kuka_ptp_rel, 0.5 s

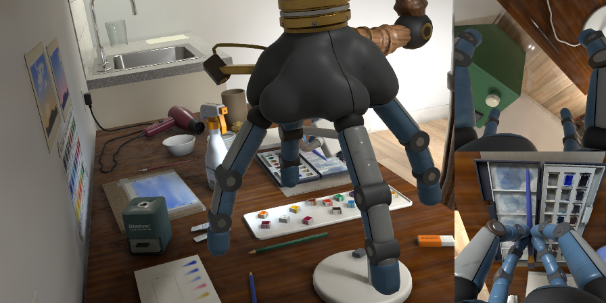R joints -22 -15 3 119 3 -103 64, 402 -130 62, 0 4 -100, 71 -71 -3, 9, tips 0 -14 177, 13 1 177, 2 14 177, -14 -2 177. L joints 2 62 69 72 -56 -99 24, 680 662 288, 0 0 -100, 0 -100 0, 195, tips 0 110 179, 110 0 179, 0 -110 179, -110 0 179. Torso joints 502. Base. Camera 848 1082 526, -17 -93 -34, -97 22 -12

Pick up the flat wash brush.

R: PTP_REL {A1 -2.54, A2 9.46, A3 -6.50, A4 -9.21, A5 -0.40, A6 0.49, A7 9.93}
R: GRIP(0.0)
L: PTP_REL {A1 -0.11, A2 -0.03, A3 0.01, A4 0.23, A5 0.01, A6 -0.08, A7 -0.08}
